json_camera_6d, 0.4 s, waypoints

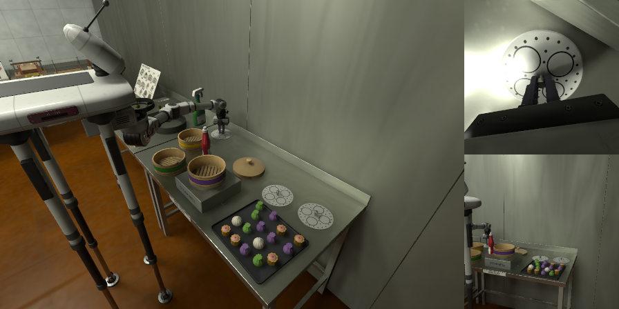R -79 -169 1787, 1 83 56, 97 12 -20, 15. Base. Camera 872, -1 -83 -56
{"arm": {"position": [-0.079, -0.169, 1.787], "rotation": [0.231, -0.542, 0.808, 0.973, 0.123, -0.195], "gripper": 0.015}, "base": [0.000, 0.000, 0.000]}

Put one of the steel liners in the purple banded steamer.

{"arm": {"position": [-0.083, -0.260, 1.673], "rotation": [0.268, -0.536, 0.801, 0.963, 0.147, -0.224], "gripper": 0.000}, "base": [0.000, 0.000, 0.000]}
